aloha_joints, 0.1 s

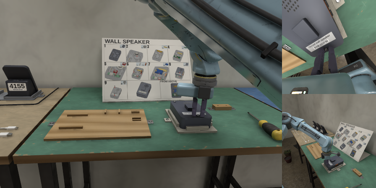R joints -33 55 -71 114 41 72 128, 506 -102 861, -1 -1 -100, -58 -82 1, 13. Torso joints 459. Base. Camera 79 264 1091, 89 -34 -31, -35 -94 3
[-0.585, 0.961, -1.238, 1.994, 0.723, 1.252, 2.241, 0.18, 0.459, 0.000, 0.000, 0.000]

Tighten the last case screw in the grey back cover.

[-0.524, 0.867, -1.110, 1.981, 0.661, 1.129, 1.862, 0.18, 0.459, 0.000, 0.000, 0.000]
